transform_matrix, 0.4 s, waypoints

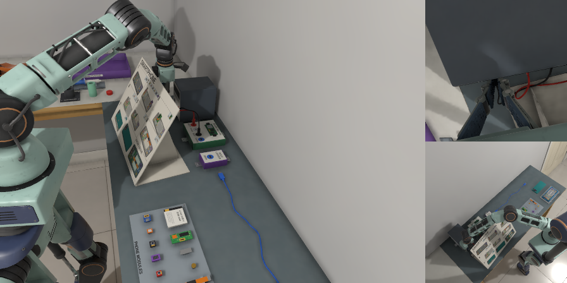R 371 595 69, 0 17 -98, 20 -97 -17, 10. Base. Camera 363 -549 702, 16 78 -60, 99 -14 8
matrix: 0.981 0.196 0.002 0.371 0.193 -0.966 0.174 0.595 0.036 -0.171 -0.985 0.069; gripper: 0.010
base: 0.000 0.000 0.000

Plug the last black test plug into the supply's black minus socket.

matrix: 0.982 0.188 0.006 0.374 0.184 -0.966 0.184 0.595 0.040 -0.180 -0.983 0.067; gripper: 0.000
